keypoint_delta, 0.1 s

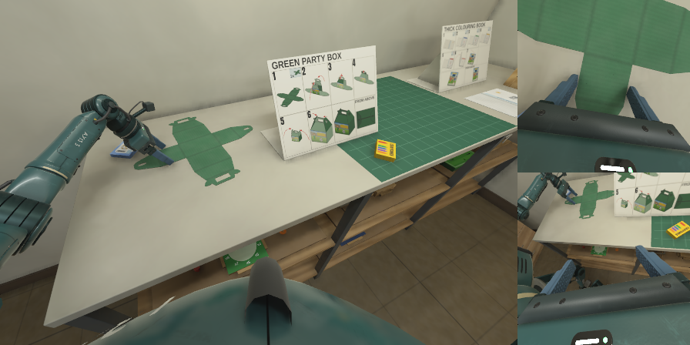R 315 135 156, -56 62 55, 72 3 69, 110. L -316 425 520, 39 88 26, 54 0 -84, 89. Base. Head 2 45. Camera 1301, 0 71 71, 100 0 0

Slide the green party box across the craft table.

R500500501 L511501476495500503501499497 B500500500
